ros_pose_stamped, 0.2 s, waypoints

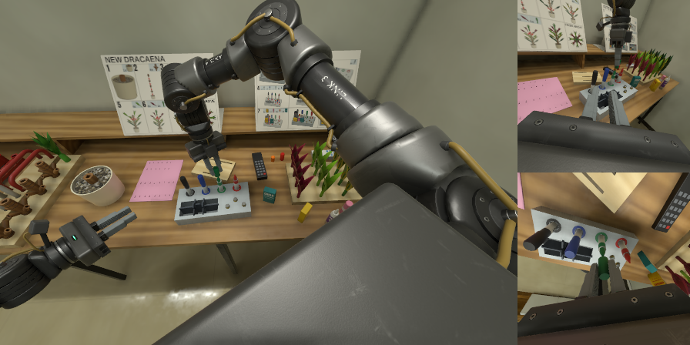R 526 -124 168, -26 -2 -97, 9 -100 0, 18. L 486 145 196, 34 -92 -21, -94 -35 0, 19. Base. Head -32 52. Camera 114 -39 658, 52 -33 -79, -53 -85 0
right_pose: {position: {x: 0.5263, y: -0.1237, z: 0.1684}, orientation: {x: 0.990, y: 0.046, z: -0.130, w: 0.005}}
right_gripper: {position: 0.0182}
left_pose: {position: {x: 0.4856, y: 0.1448, z: 0.1957}, orientation: {x: 0.639, y: -0.444, z: 0.516, w: 0.358}}
left_gripper: {position: 0.0187}
base: {forward: 0.0000, left: 0.0000, turn_left: 0.000}
head: {pan: -0.558, tilt: 0.907}

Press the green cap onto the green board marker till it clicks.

right_pose: {position: {x: 0.5277, y: -0.1237, z: 0.1610}, orientation: {x: 0.990, y: 0.045, z: -0.130, w: 0.005}}
right_gripper: {position: 0.0003}
left_pose: {position: {x: 0.4857, y: 0.1446, z: 0.1956}, orientation: {x: 0.639, y: -0.444, z: 0.516, w: 0.358}}
